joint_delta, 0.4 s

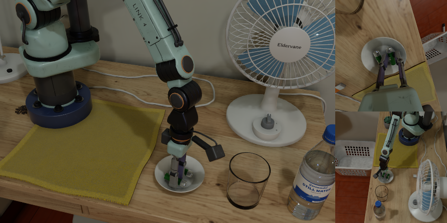R joints -24 51 -3 99 3 29 -9, 385 135 30, 5 -7 -100, 50 -86 9, 18. Camera 776 -133 582, -67 41 -62, 51 86 2

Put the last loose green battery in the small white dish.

R501453499521499527496500
